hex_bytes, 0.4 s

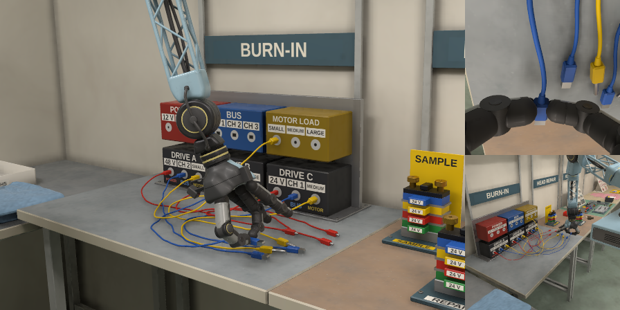R 26 428 1198, 36 92 -14, 55 -9 83, 8, tips 0 -17 157, 30 123 158, 0 14 160, -30 123 158. Camera 1330, -1 20 98, 100 3 0

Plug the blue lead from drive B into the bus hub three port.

83BA7542670A82959AFFF800800800800800800800800800800800800
